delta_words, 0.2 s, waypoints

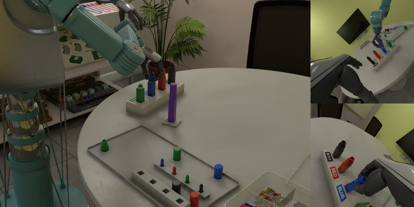R -2 621 1475, 0 100 0, 99 1 -14, 20, tips 15 29 124, 21 64 126, 4 64 125. L -105 513 1801, 19 97 -18, -72 26 64, 96, tips 15 12 123, 21 -106 124, 4 -106 125. Base. Camera 747, 1 45 89, 100 -2 0

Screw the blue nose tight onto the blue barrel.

R right 0 ccw 3 close 14t500502500i500499499 L right 0 B500500500
